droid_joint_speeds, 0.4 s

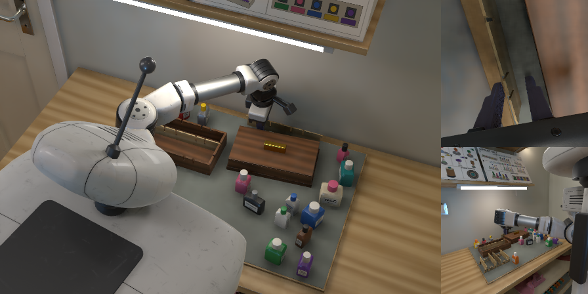R joints -46 98 98 78 89 75 47, 884 85 44, 20 4 -98, -96 -18 -21, 29. Torso joints 619. Base. Camera -230 -414 1303, 58 33 -75, 51 -86 1

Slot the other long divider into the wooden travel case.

[0.00, 0.00, 0.01, 0.00, 0.01, 0.00, -0.02, 1.00, 0.000, 0.000, 0.000, 0.000]
